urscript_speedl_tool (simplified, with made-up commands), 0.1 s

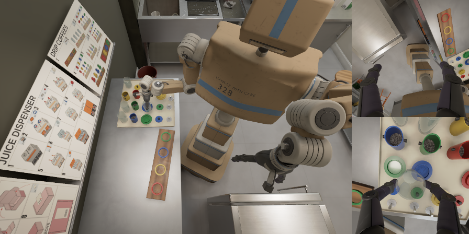R -207 1008 632, -14 99 -1, -14 -1 99, 53, tips 0 -34 146, 0 35 146. L 270 576 103, 0 100 0, -88 0 47, 126, tips 0 75 146, 0 -74 147. Base. Camera 1134, 0 89 46, 100 0 0

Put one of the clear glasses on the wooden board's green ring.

right: speedl(in_tool([-0.040, -0.227, -0.037, 0.06, 0.00, -0.44]), a=5)
right: rq_move(179)
right: set_thumb([0.000, 0.000, 0.000])
right: set_index([0.000, 0.000, 0.000])
left: speedl(in_tool([0.000, 0.000, 0.000, 0.00, 0.00, 0.00]), a=5)
left: rq_move(0)
left: set_thumb([0.000, 0.000, 0.000])
left: set_index([0.000, 0.000, 0.000])
set_base([0.000, 0.000, 0.00])
